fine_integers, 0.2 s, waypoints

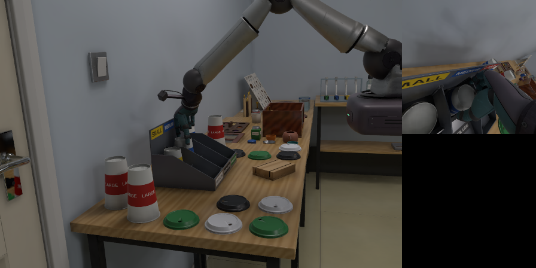R 694 5 126, 0 -1 -100, 65 -76 1, 53, tips 15 0 125, 15 93 126, 6 43 74, -10 40 66, -21 39 59. Base. Camera 229 1168 427, 31 -92 -22, -95 -31 -5
69366,495,12640,29421,10775,-122,5263,1462,47,12451,1469,9296,12588,611,4325,7392,-1011,3974,6578,-2145,3888,5929,0,0,0

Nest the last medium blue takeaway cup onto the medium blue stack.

68785,-692,16155,29431,10763,-127,5308,1470,58,12454,1473,9317,12586,612,4327,7408,-1016,3959,6579,-2095,3901,5909,-9,0,0
